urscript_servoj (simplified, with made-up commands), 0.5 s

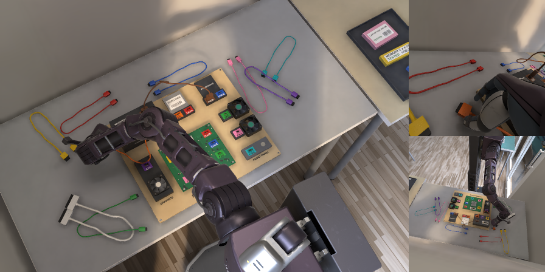R joints 21 75 -55 67 -131 73 -28, 283 -641 33, 18 -22 -96, -78 -63 0, 19, tips 13 17 105, 13 62 106, 5 36 62, -8 34 55, -18 33 50. Torso joints 736. Base. Camera 294 87 1583, -20 -35 -92, -90 43 3
servoj([0.3611, 1.3071, -0.9625, 1.1639, -2.2829, 1.2679, -0.4803])
rq_move(194)
set_thumb([0.013, 0.017, 0.105])
set_index([0.013, 0.062, 0.106])
set_middle([0.005, 0.036, 0.062])
set_ring([-0.008, 0.034, 0.055])
set_little([-0.018, 0.033, 0.050])
set_torso([0.736])
set_base([0.000, 0.000, 0.0000])

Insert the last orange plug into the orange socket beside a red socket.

servoj([0.3859, 1.2253, -0.9681, 1.0344, -2.3135, 1.2324, -0.5284])
set_ring([-0.009, 0.034, 0.055])
set_little([-0.018, 0.032, 0.050])
set_base([0.000, 0.000, -0.0001])
